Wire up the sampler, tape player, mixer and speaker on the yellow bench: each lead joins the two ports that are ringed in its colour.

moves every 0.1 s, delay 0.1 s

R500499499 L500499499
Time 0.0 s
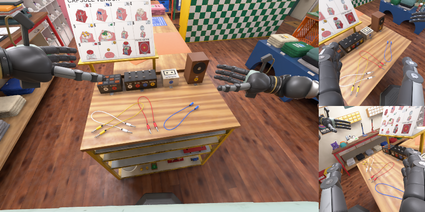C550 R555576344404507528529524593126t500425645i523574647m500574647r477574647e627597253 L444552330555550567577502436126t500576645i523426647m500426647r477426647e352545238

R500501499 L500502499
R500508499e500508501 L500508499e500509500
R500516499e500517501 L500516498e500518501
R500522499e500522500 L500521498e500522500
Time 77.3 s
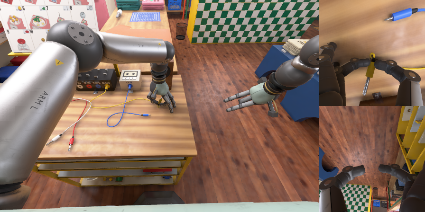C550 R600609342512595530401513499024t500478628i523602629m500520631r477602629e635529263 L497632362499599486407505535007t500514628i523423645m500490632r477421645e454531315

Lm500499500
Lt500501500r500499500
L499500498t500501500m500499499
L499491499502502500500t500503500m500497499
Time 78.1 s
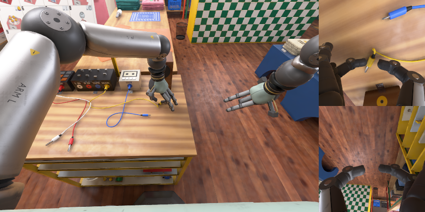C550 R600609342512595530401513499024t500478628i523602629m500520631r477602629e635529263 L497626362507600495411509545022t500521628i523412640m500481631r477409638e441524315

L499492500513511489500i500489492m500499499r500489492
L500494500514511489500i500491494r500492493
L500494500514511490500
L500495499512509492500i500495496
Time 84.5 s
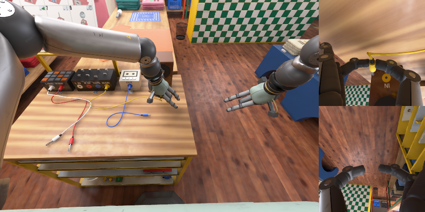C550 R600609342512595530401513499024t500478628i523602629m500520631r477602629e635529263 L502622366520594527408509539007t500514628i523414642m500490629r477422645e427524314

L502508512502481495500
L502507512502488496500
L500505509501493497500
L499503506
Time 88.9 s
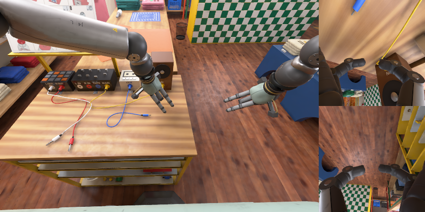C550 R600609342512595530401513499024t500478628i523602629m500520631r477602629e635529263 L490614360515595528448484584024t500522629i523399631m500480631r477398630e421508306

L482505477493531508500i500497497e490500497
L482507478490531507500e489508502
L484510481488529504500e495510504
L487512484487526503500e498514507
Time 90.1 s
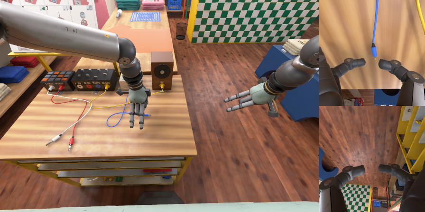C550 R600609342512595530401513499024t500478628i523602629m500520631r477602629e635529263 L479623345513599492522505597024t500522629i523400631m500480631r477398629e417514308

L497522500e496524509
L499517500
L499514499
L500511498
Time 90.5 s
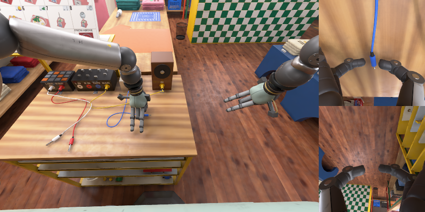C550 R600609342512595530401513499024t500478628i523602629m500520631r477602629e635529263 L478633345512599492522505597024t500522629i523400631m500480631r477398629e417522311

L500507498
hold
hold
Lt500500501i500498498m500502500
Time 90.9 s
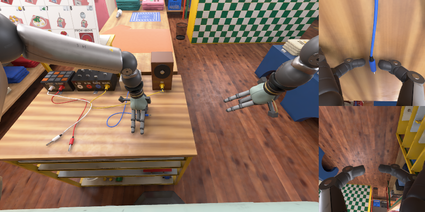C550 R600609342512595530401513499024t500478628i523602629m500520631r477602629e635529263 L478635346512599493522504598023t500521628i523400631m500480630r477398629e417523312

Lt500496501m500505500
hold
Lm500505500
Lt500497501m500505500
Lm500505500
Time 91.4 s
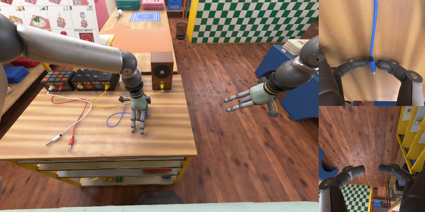C550 R600609342512595530401513499024t500478628i523602629m500520631r477602629e635529263 L478635346513599493522504598014t500518628i523400632m500486630r477398629e417523312

Lt500498501m500505500
Lt500497501m500505500
Lt500497501m500502500
Lt500499500m500502499
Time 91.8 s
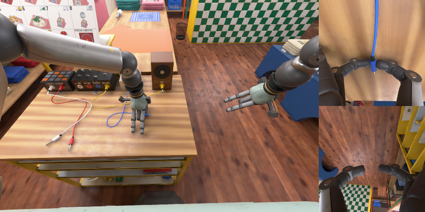C550 R600609342512595530401513499024t500478628i523602629m500520631r477602629e635529263 L478635346513599493522504597008t500516628i523400632m500490631r477398629e417523312

Lt500497498i500500499m500507496r500505504
Lt500495497i500503503m500511493r500506505
L498501498i500506505r500506505
L498497498t500493498i500507505m500511494r500506505
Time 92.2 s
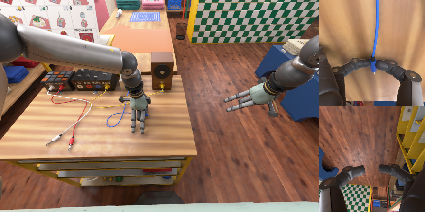C550 R600609342512595530401513499024t500478628i523602629m500520631r477602629e635529263 L478635345512599492522505597006t500515627i523402633m500491629r477402633e417523312

L499494499i500508506r500506505
L499490500t500493497i500507505r500507505
L499488499i500507504m500511494r500507504
L499486498i500506504r500507504
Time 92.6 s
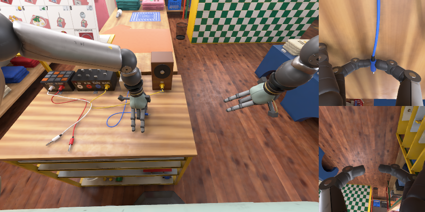C550 R600609342512595530401513499024t500478628i523602629m500520631r477602629e635529263 L478631345512599492522505597006t500515628i523410639m500491630r477410639e416521311

L499486499i500505503r500507504
L499491499i500506503r500507504
Li500503502r500507504
Li500503501
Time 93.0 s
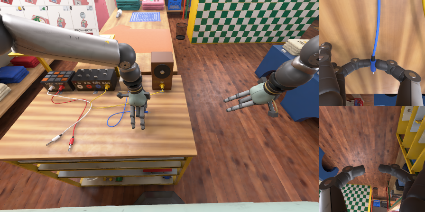C550 R600609342512595530401513499024t500478628i523602629m500520631r477602629e635529263 L478628345512599492522505597005t500515628i523417643m500491630r477418643e415519310

Li500503501r500504502
L499498500501498500500t500491495i500501500m500514491r500501500
L494490500502493500500t500485491i500501500m500523484r500499499
L487482502504487499500t500482488i500501500m500527478r500499499
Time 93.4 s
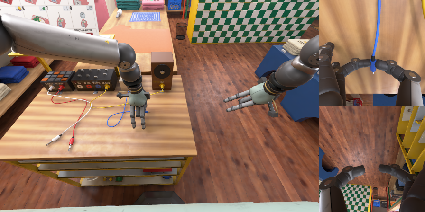C550 R600609342512595530401513499024t500478628i523602629m500520631r477602629e635529263 L477626345513599494517504598005t500514628i523419643m500492630r477421645e414518309

L475478505507480499500t500482487i500503501m500527478r500501500
L464479507510473499500t500481487m500528478
L457481510510469499500t500483489i500502501m500526481r500502501e461494477
L453485512509468498500t500481487m500528477e465497477
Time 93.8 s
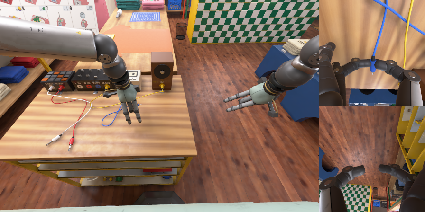C550 R600609342512595530401513499024t500478628i523602629m500520631r477602629e635529263 L463617350513598512479491597004t500514628i523421644m500492630r477422645e398515300

L451489514506467498500e468502479
L449494515503466496500e470507481
L448499517499467494500e473512484
L447503518497467492500t500484489i500502501m500525481r500502501e476515486
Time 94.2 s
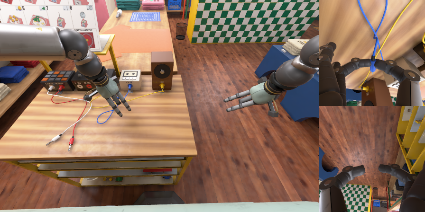C550 R600609342512595530401513499024t500478628i523602629m500520631r477602629e635529263 L441614357510597523433490574004t500513628i523422645m500492630r477422645e384518291

L449507519494468489500t500487492i500505502m500520487r500505502e478524490
L451511521491469486500t500490494m500516490r500504502e481530494
L455515523489471484500i500502501r500501501
L462516523489475483500t500488492i500499500m500519487r500498499
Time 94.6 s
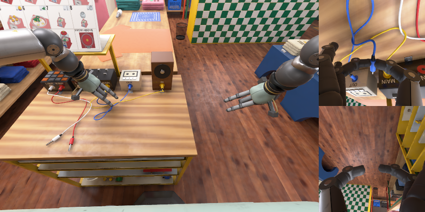C550 R600609342512595530401513499024t500478628i523602629m500520631r477602629e636529263 L420620366520597516407513535004t500514629i523426646m500492631r477426647e376529288

L472514521491480486500t500486491i500497499m500522485
L483511517494487491500t500484489m500524482r500498499
L492507513497492495500t500487492i500501500m500520487r500501500
L498504508499496498500t500491494m500515491
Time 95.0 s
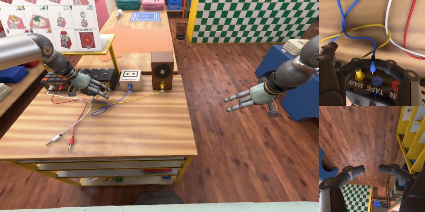C550 R600609342512595530401513499024t500478628i523602629m500520631r477602629e636529263 L411625374532594512405531510004t500514629i523424646m500492631r477424646e378535292

L500501503500498500500i500501500r500501500
Li500498499r500499500
hold
hold
Lr500499499
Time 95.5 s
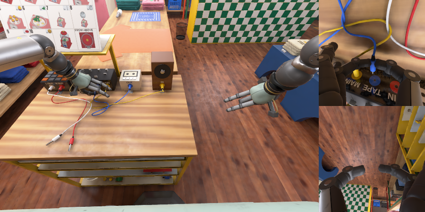C550 R600609342512595530401513499024t500478628i523602629m500520631r477602629e636529263 L411626375531594512405531509004t500514629i523424645m500492631r477424646e379536293

L499500503498500500500
L498500511495498500500
L498501515495498500500
L499500515
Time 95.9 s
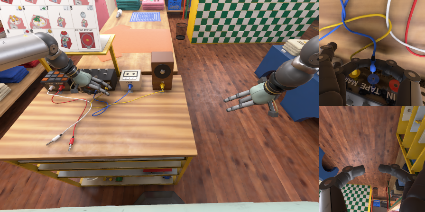C550 R600609342512595530401513499024t500478628i523602629m500520631r477602629e636529263 L410626379531595508405531505004t500514629i523423645m500492631r477423645e386536299

L500499512
L500498510503501500500
L500498507504502500500
Lt500488493i500499500m500517489r500499500
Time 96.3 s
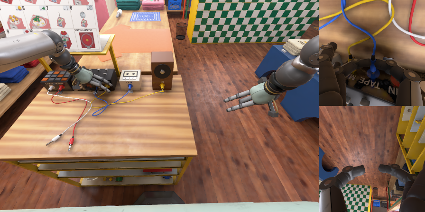C550 R600609342512594530401513499024t500478628i523602629m500520631r477602629e636529263 L410626384531594510405531507005t500514629i523423645m500492631r477423645e389537303

Lt500486491m500520486
Lt500485490m500523484
Lt500483488m500525481
Lt500491495m500514492
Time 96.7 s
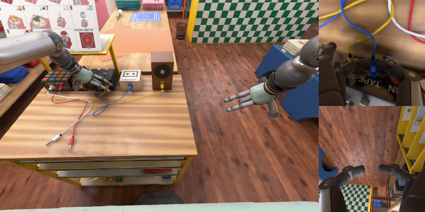C550 R600609342512595530401513499024t500478628i523602629m500520631r477602629e636529263 L410626384531594510405531508004t500514629i523422645m500492631r477422645e389537302

L501499499t500501500m500500501
hold
Lm500499500
L500500496501499500500t500501500
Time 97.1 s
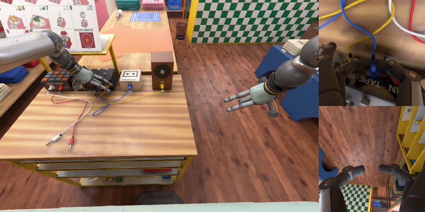C550 R600609342512595530401513499024t500478628i523602629m500520631r477602629e636529263 L410626384531594510405531508007t500516629i523422645m500491632r477422645e389537302

L500501492504498500500m500499499
L500502489505497500500t500505500i500498499m500495499r500499499
L501501488505496499500t500507500i500487493m500491499r500488493
L501500491505497499500i500486492m500492499r500483491
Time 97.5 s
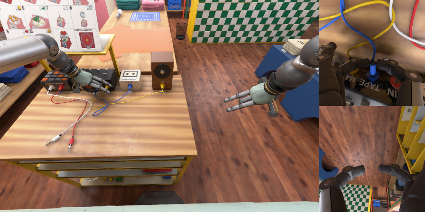C550 R600609342512595530401513499024t500478628i523602629m500520631r477602629e636529263 L410627381531593517405531505015t500519629i523420644m500487631r477420644e380538295

Lt500502500i500486492m500496500r500484491
Lt500498500i500487491r500488492
Li500489492r500493495
L500499499i500492493r500493494
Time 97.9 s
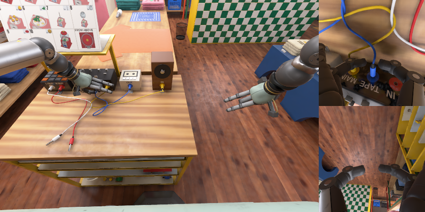C550 R600609342512595530401513499024t500478628i523602629m500520631r477602629e636529263 L410627380531593520405531505020t500520629i523403633m500482631r477404635e378538293

Lt500495500i500495496m500503500r500493494
Lt500495500m500505500
Lm500505500
Lt500496500m500505500
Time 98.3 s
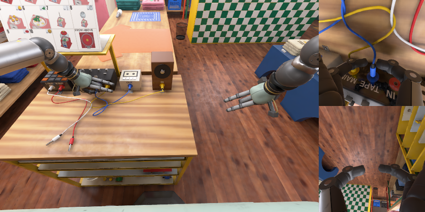C550 R600609342512595530401513499024t500478628i523602629m500520631r477602629e636529263 L410627380531593520405531505012t500516629i523397629m500486631r477397629e378538293

Lt500497500m500505500
Lt500497500m500505500
Lt500496500m500505500
Lt500496500m500505500
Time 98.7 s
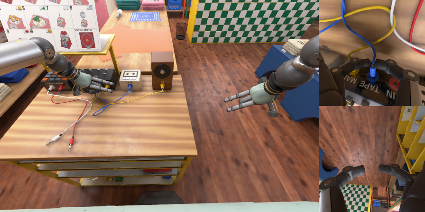C550 R600609342512595530401513499024t500478628i523602629m500520631r477602629e636529263 L410627380531593520405531505004t500513629i523398629m500491631r477397629e378538293

Lt500501500m500503500
Lt500495496i500501501m500510494r500502501
Lt500489492i500504503m500518487r500504504
Lt500484489i500507506m500524481r500506505
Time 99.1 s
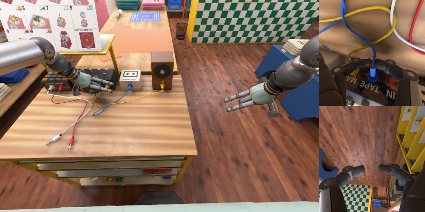C550 R600609342512595530401513499024t500478628i523602629m500520631r477602629e636529263 L410627380531593520405531505000t500512629i523399630m500494630r477399631e378538293

L500499501i500507505r500506505
L500498504i500506505m500522483r500506505
L500498508i500506505r500506505
L500498510t500486491i500507504r500507505
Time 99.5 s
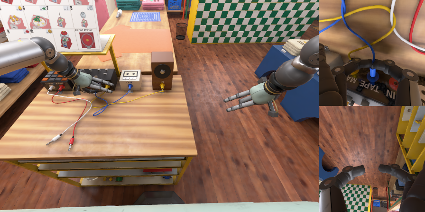C550 R600609342512594530401513499024t500478628i523602629m500520631r477602629e636529264 L410627381531593519405531505000t500511628i523406636m500494630r477405636e379539294

L500498512i500506504
L500498514i500505503
L501498512i500507504r500503502
L501496511i500505503r500504502
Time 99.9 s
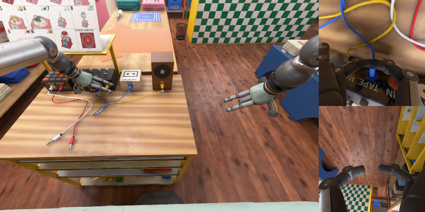C550 R600609342512594530401513499024t500478628i523602629m500520631r477602629e635529264 L410627383531593519405531505000t500511627i523413641m500494630r477411640e381539297

hold
Li500503501
Lr500503502
L501497508t500488493i500500499m500520486r500501500
L501498502t500497497i500490494m500507494r500493495
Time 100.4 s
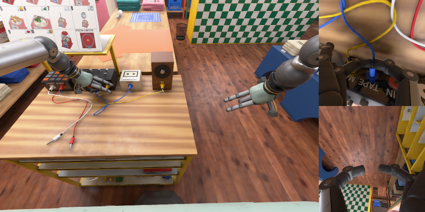C550 R600609343512594530401513499024t500478628i523602629m500520631r477602629e635529265 L410627383531593519405531505000t500511627i523419643m500494630r477416643e381539297

L501498499t500507502i500486492m500492500r500485489
Lt500511503i500486491m500486501r500482487
L501498499t500512503i500487491m500485501
Lt500509501i500491492m500490501r500494495
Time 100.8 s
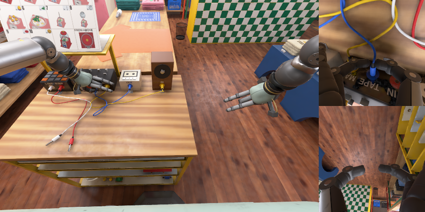C550 R600609342512595530401513499024t500478628i523602629m500520631r477602629e636529263 L410627382531593520405531505018t500519630i523404634m500483630r477400631e379539294

L500496492t500504500m500496501r500497498
L500493484t500500499e492494491
L499488480500502501500m500501500
L499483481502506503500i500499500m500501500
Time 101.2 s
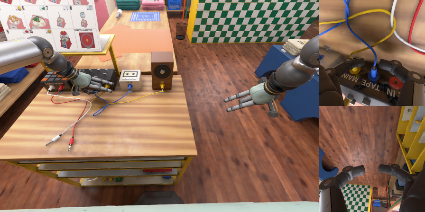C550 R600609342512595530401513499024t500478628i523602629m500520631r477602629e636529263 L410624377531593520405530506025t500522629i523398629m500479631r477397629e375536290

L500482481504512508500
L499484479507520514500
L498487476509525518500
L497490475509528520500
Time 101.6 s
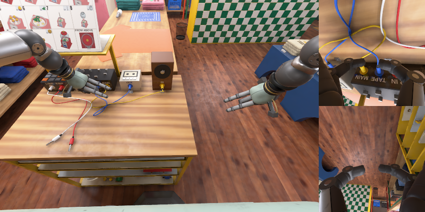C550 R600609342512595530401513499024t500478628i523602629m500520631r477602629e636529263 L410618368519596522407510534024t500522629i523397629m500480631r477397629e371531283

L497492474508529520500e497485489
L497494474506529520500e495492489
L497494475505530519500e493499489
L496495475503530517500
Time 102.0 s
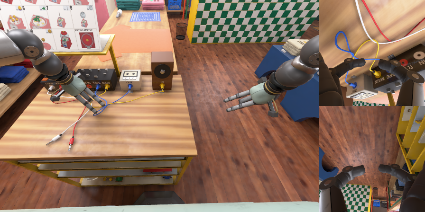C550 R600609342512595530401513499024t500478628i523602629m500520631r477602629e635529263 L408615357501596528434480572024t500522629i523397629m500480631r477397629e368527277

L496496475502531516500
L496498474501531516500
L496498474499531515500
L496498474498532513500e494498487
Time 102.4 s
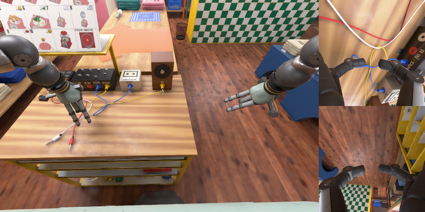C550 R600609342512595530401513499024t500478628i523602629m500520631r477602629e636529263 L406613346492595531480468593024t500522629i523397629m500480631r477397629e364527271

L496499474496533512500
L497500474495532511500
L497501475494532510500
L496501476492532508500
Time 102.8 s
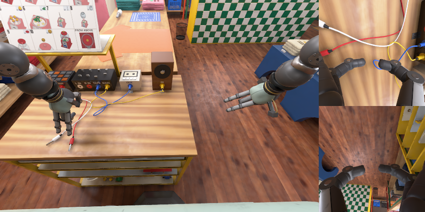C550 R600609342512595530401513499024t500478628i523602629m500520631r477602629e636529263 L405614335491595529533475591024t500522629i523397629m500480631r477397629e361528265

L496501475490533507500
L497502476490532506500e498499493
L497503477489532505500
L497503478488532505500e502494501
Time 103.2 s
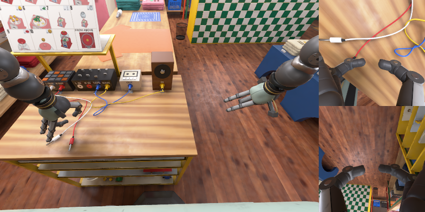C550 R600609342512595530401513499024t500478628i523602629m500520631r477602629e636529264 L403615325494598517575493566024t500522629i523397629m500480631r477397629e359529260

L497504479487532504500e504492505
L497505480486532503500e505492508
L497507481486531502500e507493512
L498509483485530501500
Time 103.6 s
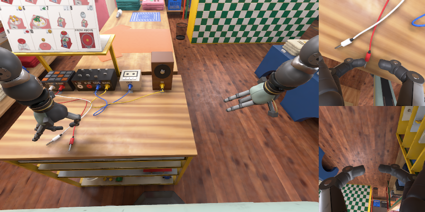C550 R600609342512595530401513499024t500478628i523602629m500520631r477602629e636529264 L402617315494600499597506523024t500522629i523397629m500480631r477397629e361526263

L499510487488525500500
L499510491492518500500
L499507495496511500500
hold
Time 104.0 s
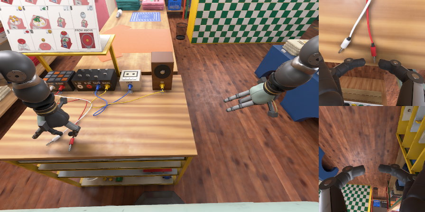C550 R600609342512595530401513499024t500478628i523602629m500520631r477602629e636529263 L401622311492599488599508493024t500522629i523397629m500480631r477397629e363525268

hold
hold
L500512501
L499523503500499500500
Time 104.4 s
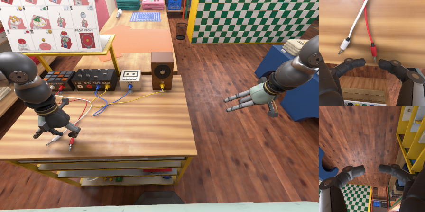C550 R600609342512595530401513499024t500478628i523602629m500520631r477602629e635529264 L401624312492599488599508492024t500522629i523397629m500480631r477397629e363526269

L499524502
L500519500
L500515499
L500513499
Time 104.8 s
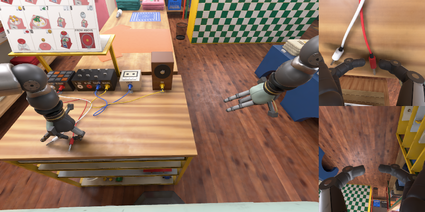C550 R600609342512595530401513499024t500478628i523602629m500520631r477602629e636529263 L401633312491599488599508493024t500522629i523397629m500480631r477397629e364529272

L500507499
hold
hold
Lt500501502
Lm500502500
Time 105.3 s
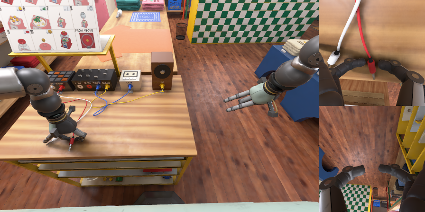C550 R600609342512595530401513499024t500478628i523602629m500520631r477602629e635529264 L401635312492599488599507493023t500521628i523397629m500480631r477397629e364530273

Lt500497502m500505500
Lt500497501m500505500
Lt500497501m500505500
Lt500497501m500505500
Lm500505500
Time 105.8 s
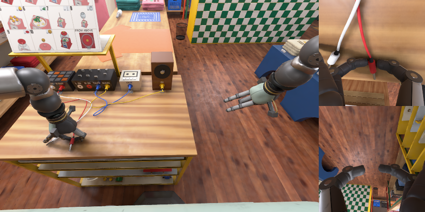C550 R600609342512595530401513499024t500478628i523602629m500520631r477602629e635529264 L401635312492599488599507493014t500518628i523397629m500486631r477397629e364530272

Lt500497501m500505500
Lt500500501m500500499
Lt500499499i500501501m500504497r500501501
Lt500497498i500504503m500509495r500504503
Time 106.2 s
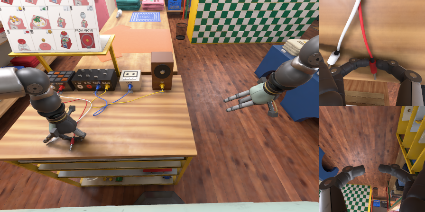C550 R600609342512595530401513499024t500478628i523602629m500520631r477602629e635529264 L401635313492599488599507493011t500517628i523397629m500488631r477397629e364530272

Lt500494497i500507506m500512493r500507506
L499498498i500507505m500511494r500507505e503495502
L499494498t500493498i500506505m500511495r500506505
L499489499i500506505r500506505
